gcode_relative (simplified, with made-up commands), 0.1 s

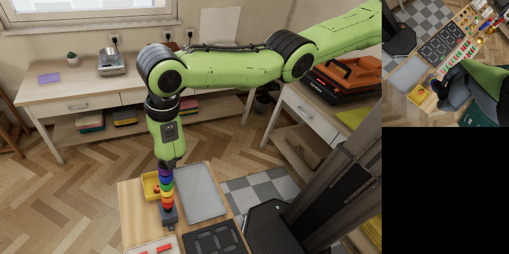R 682 -160 420, 6 -58 -81, -5 81 -59, 36, tips 13 19 125, 24 69 125, 6 71 124, -10 41 57. Base. Camera 772 172 815, -31 -65 -69, -92 38 5

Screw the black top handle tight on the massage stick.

G91 G1 X0.7 Y0.1 Z-0.1 A1.0 B-1.1 C-11.5 S20.6
M100 (ring) 0.0 0.9 -1.1
